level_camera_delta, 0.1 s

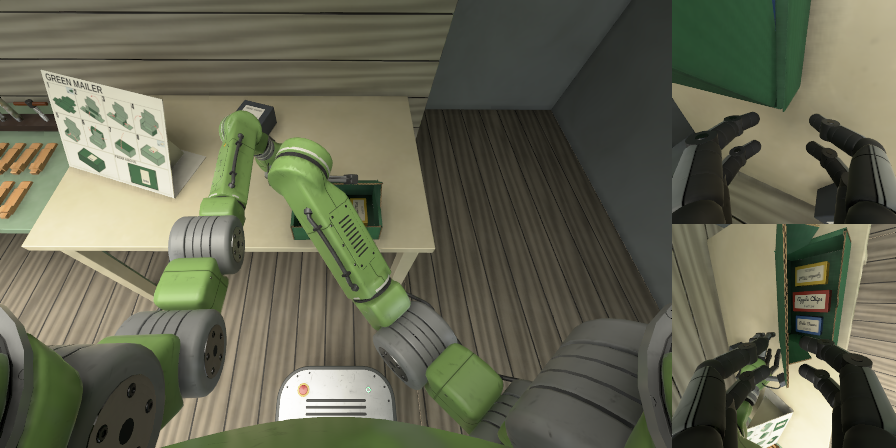R -50 533 428, 0 81 58, 0 58 -81, 34, tips 18 -25 147, 18 25 146, -18 25 147, -18 -25 146. L -133 697 603, 33 89 31, -94 35 -1, 55, tips 18 35 146, 18 -35 147, -18 -35 146, -18 35 147. Base. Head 0 59. Camera 1591, 0 86 51, 100 0 0

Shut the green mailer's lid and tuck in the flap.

R501519508523501500498t500502500i500498500m500498500r500502500 L502504492501501500501t500500500i500500500m500500500r500500500 B500500500
